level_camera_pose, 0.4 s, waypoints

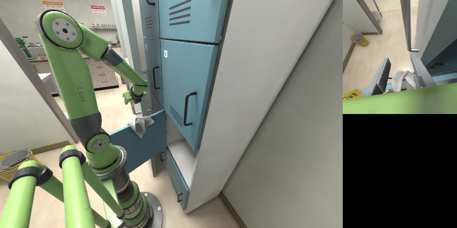R -248 338 614, -49 65 57, 76 0 65, 50. Camera 1403, 0 58 82, 100 0 0
R438584403451565557576500565050

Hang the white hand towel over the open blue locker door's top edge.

R443578398446558561575500566050
